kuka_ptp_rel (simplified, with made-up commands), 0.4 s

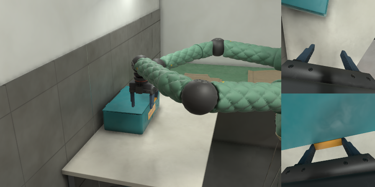R joints 93 19 -94 88 -93 84 -122, 841 72 130, 10 2 -99, 19 -98 0, 80. L joints 113 58 -109 104 101 -87 -36, 765 363 227, 0 0 -100, -98 -18 0, 81. Torso joints 599. Base. Camera 92 1622 855, 44 -82 -37, -88 -47 -3

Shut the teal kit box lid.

R: PTP_REL {A1 -0.21, A2 -0.02, A3 0.12, A4 -0.28, A5 0.33, A6 -0.03, A7 -0.29}
R: GRIP(89.8)
L: PTP_REL {A1 -0.03, A2 -0.03, A3 -0.01, A4 -0.09, A5 0.02, A6 0.01, A7 -0.06}
